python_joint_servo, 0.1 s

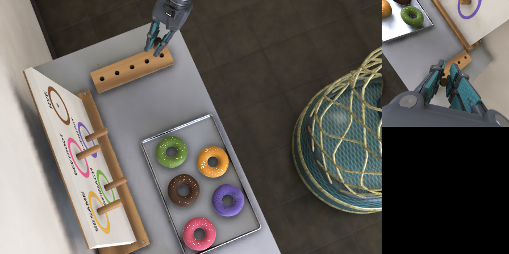R joints 131 42 11 114 28 7 -107, 752 -322 137, 51 30 -81, 68 -72 16, 14. Torso joints 772. Camera 843 234 1428, -8 -24 -97, -95 32 0
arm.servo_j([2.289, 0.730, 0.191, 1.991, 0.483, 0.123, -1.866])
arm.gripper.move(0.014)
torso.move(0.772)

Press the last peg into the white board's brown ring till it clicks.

arm.servo_j([2.315, 0.748, 0.215, 2.020, 0.397, 0.180, -1.938])
arm.gripper.move(0.000)
